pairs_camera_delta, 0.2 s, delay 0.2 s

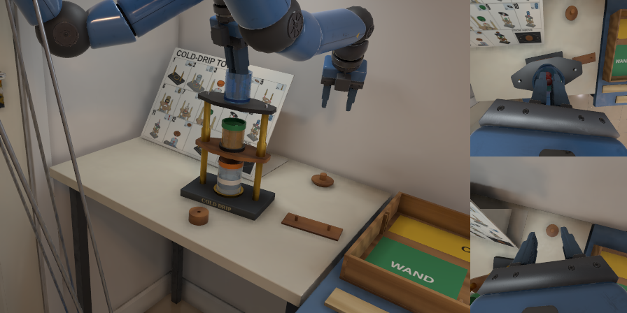R 250 -133 1110, 1 62 78, 98 15 -14, 48. L 8 -180 978, 12 82 56, 66 35 -66, 13. Base. Camera 540, 8 -91 -40

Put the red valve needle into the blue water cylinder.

R: position x=+1 y=+0 z=+1 | L: position x=+0 y=+9 z=+4 rotation rx=-0.4 ry=-0.2 rz=+0.3 grip=-13 | base forward=+0 left=+0 turn_left=+0.0
